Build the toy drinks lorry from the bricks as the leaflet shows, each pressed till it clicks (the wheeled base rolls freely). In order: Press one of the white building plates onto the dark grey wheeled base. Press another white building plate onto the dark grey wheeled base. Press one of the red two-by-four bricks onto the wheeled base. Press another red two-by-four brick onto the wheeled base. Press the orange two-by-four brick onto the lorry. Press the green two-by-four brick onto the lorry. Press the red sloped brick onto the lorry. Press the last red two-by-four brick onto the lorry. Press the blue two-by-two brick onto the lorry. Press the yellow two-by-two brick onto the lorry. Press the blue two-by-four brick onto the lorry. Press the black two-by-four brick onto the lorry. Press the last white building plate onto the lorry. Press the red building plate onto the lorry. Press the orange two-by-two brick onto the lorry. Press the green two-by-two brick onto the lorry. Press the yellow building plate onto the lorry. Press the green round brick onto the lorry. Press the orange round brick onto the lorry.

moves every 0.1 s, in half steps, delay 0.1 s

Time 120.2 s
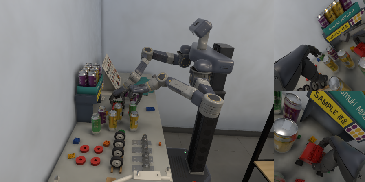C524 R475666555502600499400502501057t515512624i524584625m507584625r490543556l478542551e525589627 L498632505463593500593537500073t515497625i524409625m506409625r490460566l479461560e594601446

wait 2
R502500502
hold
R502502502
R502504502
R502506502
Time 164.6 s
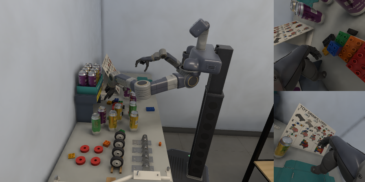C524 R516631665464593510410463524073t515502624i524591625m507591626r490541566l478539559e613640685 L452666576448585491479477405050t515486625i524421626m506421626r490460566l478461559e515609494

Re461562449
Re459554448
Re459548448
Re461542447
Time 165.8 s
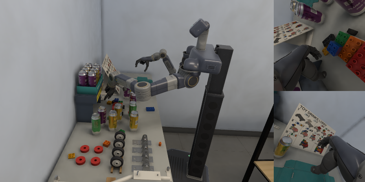C524 R516631665464593510410463524073t515502624i524591625m507591626r490541566l478539559e600657667 L452666576448585491478477405050t515486625i524421626m506421626r490460566l478461559e517615495

R502500498 Le510556519
Le512552521
Le512550525
L502486500t500498500i500501500m500501500e511542527
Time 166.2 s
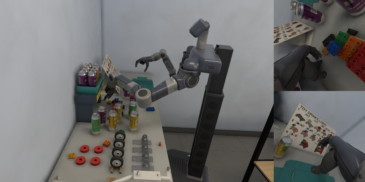C524 R516631665464593510410463524073t515502624i524591625m507591626r490541566l478539559e600657667 L452666576449585491478477405050t515486625i523421626m506421626r490460566l478461559e519627499

L502458500t500492499i500504499m500504499r500500499e498512520
Re495502494 L502424500t500497500i500501500m500502500r500500501
L502392500t500491499i500505500m500505499r500500499l501499499
L502376500t500502500i500500501m500500501r500500501l501500501
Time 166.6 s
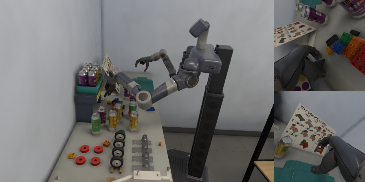C524 R516631665464593510410463524073t515502624i524591625m507591626r490541566l478539559e600657666 L452654576448585491478477405043t515481624i524423625m506423625r490460566l478461559e517624501

L502372500m500499500
L502372498500498500500i500499500m500498500l500500501
L502374498500492498500e478420520
L502372498500484496500e482410522
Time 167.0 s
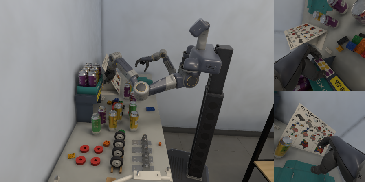C524 R516631665464593510410463524073t515502624i524591625m507591626r490541566l478539559e600657666 L452626576449585491480477405044t515482624i524424626m506423625r490460566l479461560e512608505

L502372498502474496500e486408525
L502376496503460494500e493408531
L501390494503446492500
L499408492505438491500
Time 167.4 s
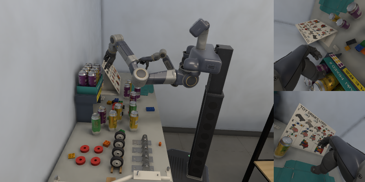C524 R516631665464593510410463524073t515502624i524591625m507591626r490541566l478539559e600657666 L452599575456588480503479402044t515483624i523424626m506423625r490460566l479461560e510588511

L499428492507436491500
L499446492507436493500
L499460490507436493500
L501470490510436495500e508464521
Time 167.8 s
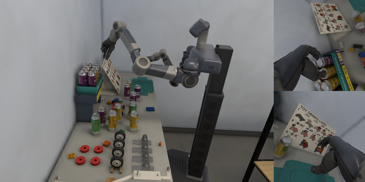C524 R516631665464593510410463524073t515502624i524591625m507591626r490541566l478539559e600657666 L452584573475591468547483413044t515483624i523424626m506423625r490460566l479461560e512577517

L501482490510436497500e507472515
L501492488512434497500
L501504488512434497500
L499516488510442499500
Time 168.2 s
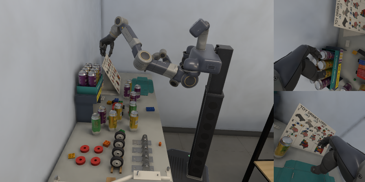C524 R516631665464593510410463524073t515502624i524591625m507591626r490541566l478539559e600657666 L453582571495595468583486445044t515483624i523424626m506423625r490460566l479461560e513573520

L501530490508456501500
L503534494504470502500
L503520494502486500500
L502504498
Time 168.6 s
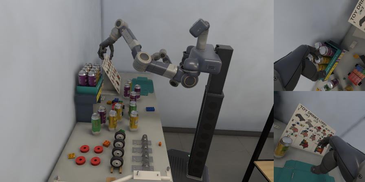C524 R516631665464593510410463524073t515502624i524591625m507591626r490541566l478539559e600657666 L453588569503596473595488471044t515483624i523424626m506423625r490460566l479461560e512576519

L502500500500500500500
hold
hold
B501497500
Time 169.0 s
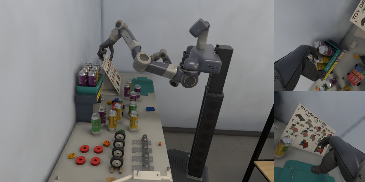C524 R516631665464593510410463524073t515502624i524591625m507591626r490541566l478539559e600657666 L453588569504596473595488472044t515483624i523424626m506423625r490460566l479461560e512576520

B503487499
L502498500 B506472497
B508460496
B508456496
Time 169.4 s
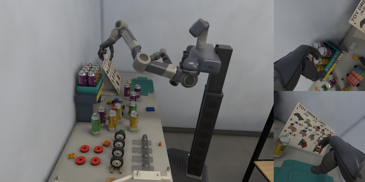C524 R517631672465593511410463524073t515502624i524591625m507591626r490541566l478539559e601657677 L453588576504596474595488471044t515483624i523424626m506423625r490460566l479461560e512576531

B507462496
B505476497
hold
hold
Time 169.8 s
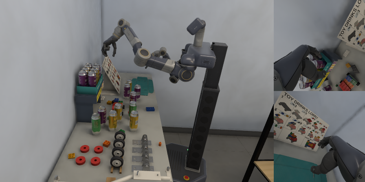C524 R520632692464593510411463526073t515502624i524591625m507591626r490541566l478539559e603657689 L455588597503596472595488470044t515483624i523424626m506423625r490460566l479461560e513576543

hold
hold
hold
hold
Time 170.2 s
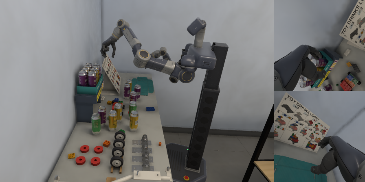C524 R519631687465593511411463525073t515502624i524591625m507591626r490541566l478539559e603657688 L454588592503596473595488470044t515483624i523424626m506423625r490460566l479461560e513576543

hold
hold
hold
hold
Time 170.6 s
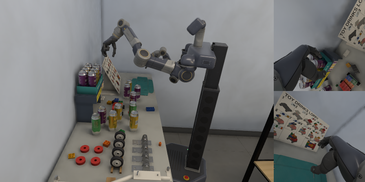C524 R519631688465593511411463526073t515502624i524591625m507591626r490541566l478539559e603657689 L454588594503596473595488470044t515483624i523424626m506423625r490460566l479461560e513576543

L524522502502486502500
L545548506506468501500
L557572505508452501500e492542481
L560588502510442503500e496522478
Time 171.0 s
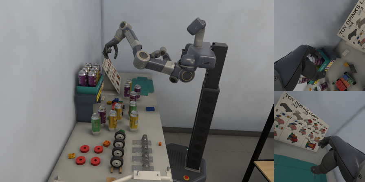C524 R519631688465593510411463526073t515502624i524591625m507591626r490541566l478539559e603657688 L461595595506597477598490486044t515483624i523424626m506423625r490460566l479461560e511582540

L554596499511438505500e500506478
L542596496509438505500e501502488
L526596494509438505500e500500498
L511600491509438507500e500496504
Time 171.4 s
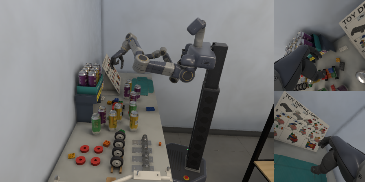C524 R519631688465593511411463526073t515502624i524591625m507591626r490541566l478539559e603657689 L471616595511599487595494530044t515483624i523424626m506423625r490460566l479461560e512583536

L497602488509436509500e499498514
L485602485507436509500e498500524
L470602481505438510500e493522535
L458604478503440512500e492546539
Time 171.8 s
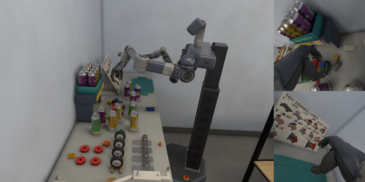C524 R519631688465593511411463526073t515502624i524591625m507591626r490541566l478539559e603657688 L469639593508600497571497571044t515483624i523424626m506423625r490460566l479461560e511585541

L450606477503444512500e492562545
L448600477501450510500
L462584481501466506500
L481566490500484504500
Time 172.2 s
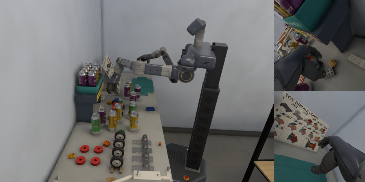C524 R519631688465593511411463526073t515502624i524591625m507591626r490541566l478539559e602657689 L458662588501600500537499593044t515483624i523424626m506423625r490460566l479461560e510598550

L493534495
L502508498
L502498498500500502500
hold
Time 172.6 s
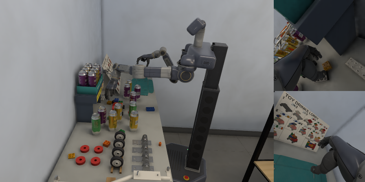C524 R519631688465593511411463526073t515502624i524591625m507591626r490541566l478539559e603657689 L456669587500600500534500594044t515483624i523424626m506423625r490460566l479461560e510601551

L502502500
L502522498
L502544496
L502546496
